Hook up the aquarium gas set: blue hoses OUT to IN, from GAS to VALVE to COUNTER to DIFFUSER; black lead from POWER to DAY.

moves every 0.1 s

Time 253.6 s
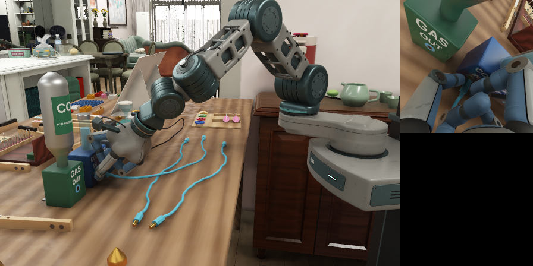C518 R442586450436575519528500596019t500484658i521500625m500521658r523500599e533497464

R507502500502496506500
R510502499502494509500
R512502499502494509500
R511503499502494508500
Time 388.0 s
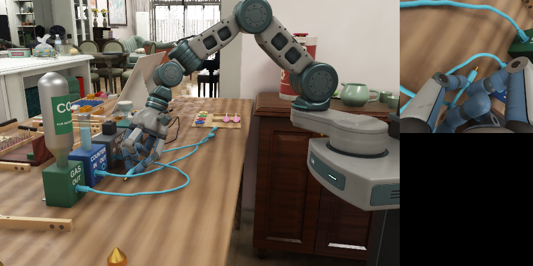C518 R458589466468587462408481535005t500488658i521500625m500512659r523500599e536493505

Rt500506499m500491497
Rt500508497m500490495
Rt500508495m500489494
Rt500509493m500490495
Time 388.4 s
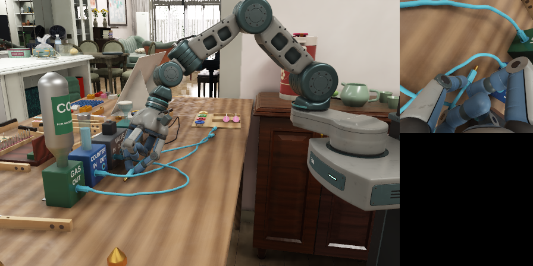C518 R458589466468587462408481535003t500490659i521500625m500512660r523500599e536493505

hold
hold
hold
hold
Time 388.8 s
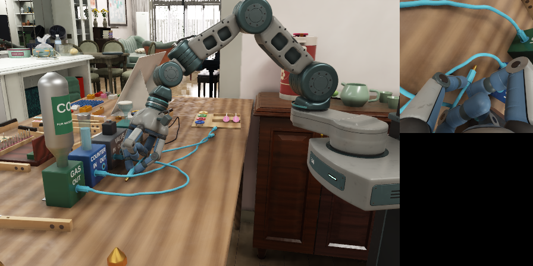C518 R458589466468587462408481535003t500490657i521500625m500511659r523500599e536493505

R500499500
R501497501499500500500
R501495502498501500500
R502494503496502501500t500501500m500497498
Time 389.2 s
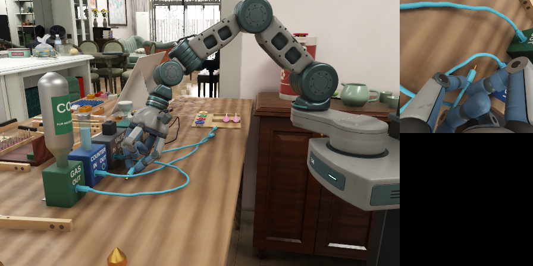C518 R458588467468586461408482535003t500490657i521500625m500511659r523500599e537493505

R503493502494503501500t500502501
R504493502491504502500t500503500m500498498
R505493502490505502500t500505499m500496497
R505494503491504502500t500505498m500494496
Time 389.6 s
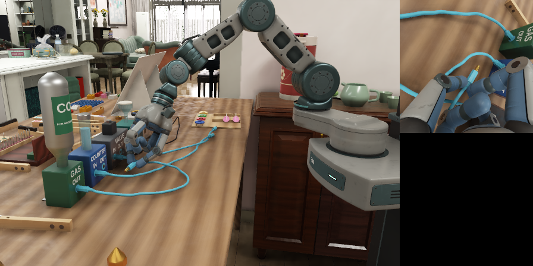C518 R459585468463580453411484542004t500490658i521500625m500514659r523500599e539492509

R504495502492504502500t500505497m500490495
R502497501495503501500
R501498501497501500500
hold
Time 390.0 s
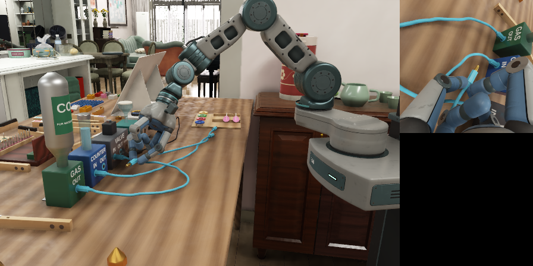C518 R460583468460576449413486547004t500491658i521500625m500513659r523500599e541492512

hold
hold
hold
R500500499500501500500
R500500499500503500500
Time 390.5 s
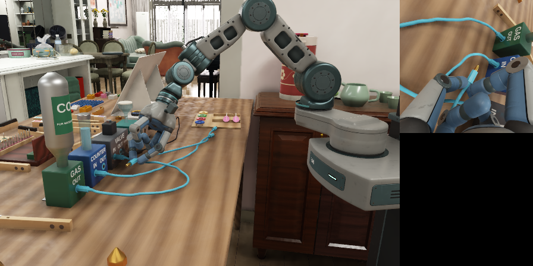C518 R460583468460576448413487547004t500491658i521500625m500513659r523500599e541492512

R501500498500505500500
R501500497499508500500
R501500497499511500500
R501500496499514500500
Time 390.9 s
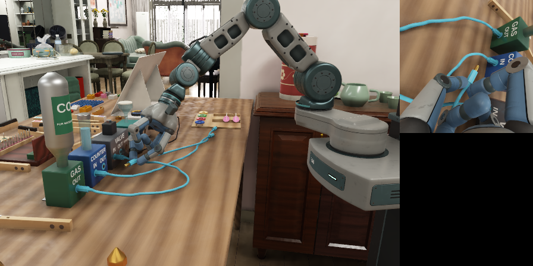C518 R460584467455575452419487557003t500491658i521500625m500513659r523500599e543490510

R501500495499516499500
R501500494498516499500
R501500495498516500500
R501500495499516500500
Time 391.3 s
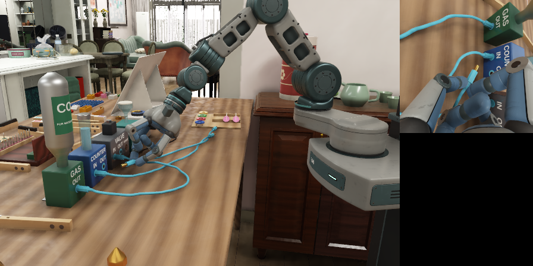C518 R460584465445574462434490574003t500491658i521500625m500513659r523500599e546486505

R501500494499516499500
R500500494499516499500
R501500495499516499500e506499485
R500500495499516500500e505498484
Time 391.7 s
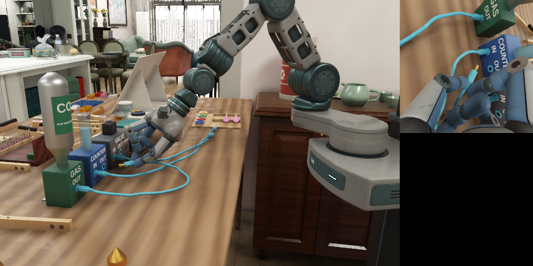C518 R461584463439575474453492588003t500491658i521500625m500513659r523500599e549484498

R500500495499517500500e501500481
R498501494499517499500
R497501495499516499500
R495501495499516500500
